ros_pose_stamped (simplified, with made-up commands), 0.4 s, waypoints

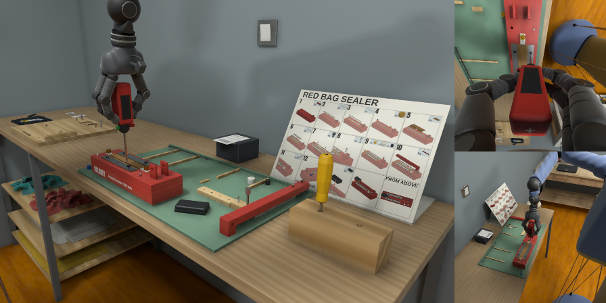R 539 -16 229, -4 19 -98, -98 -19 0, 35, tips 0 -29 176, 15 29 177, -15 29 177. Camera 261 -917 406, 54 79 -30, 82 -57 0
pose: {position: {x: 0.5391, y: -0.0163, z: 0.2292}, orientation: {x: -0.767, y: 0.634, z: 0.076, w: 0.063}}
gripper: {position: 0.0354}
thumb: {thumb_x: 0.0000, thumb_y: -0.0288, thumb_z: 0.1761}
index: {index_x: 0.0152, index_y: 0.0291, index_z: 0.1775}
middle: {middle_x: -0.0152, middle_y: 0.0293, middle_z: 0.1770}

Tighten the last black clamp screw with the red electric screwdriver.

pose: {position: {x: 0.5406, y: -0.0207, z: 0.2225}, orientation: {x: -0.767, y: 0.634, z: 0.076, w: 0.063}}
gripper: {position: 0.0205}
thumb: {thumb_x: 0.0000, thumb_y: -0.0001, thumb_z: 0.1648}
index: {index_x: 0.0152, index_y: 0.0052, index_z: 0.1698}
middle: {middle_x: -0.0152, middle_y: 0.0062, middle_z: 0.1696}
